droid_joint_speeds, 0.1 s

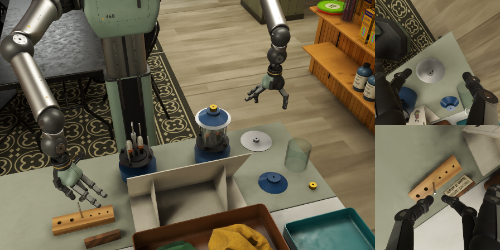R joints 85 28 -119 55 -56 16 68, 664 -288 145, 6 8 -99, 57 82 10, 15, tips 0 -17 145, 23 99 132, 0 16 147, -23 102 129. L joints 96 86 -124 97 -61 -3 -29, 377 560 159, 1 0 -100, 62 78 1, 106, tips 0 63 145, 23 -102 129, 0 -61 147, -23 -101 131. Torso joints 898. Base. Camera 1596 -135 1146, -75 20 -63, 27 96 -2

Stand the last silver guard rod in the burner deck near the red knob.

[-0.11, -0.03, -0.01, -0.10, 0.08, -0.01, -0.04, 0.88, 0.000, 0.000, 0.000, 0.000, 0.000, 0.000, 0.000, 0.000, 0.000, 0.000, 0.000, 0.000, 0.00, 0.00, 0.00, 0.00, 0.00, 0.00, 0.00, 0.16, 0.000, 0.000, 0.000, 0.000, 0.000, 0.000, 0.000, 0.000, 0.000, 0.000, 0.000, 0.000, -0.001, 0.000, 0.000, 0.00]
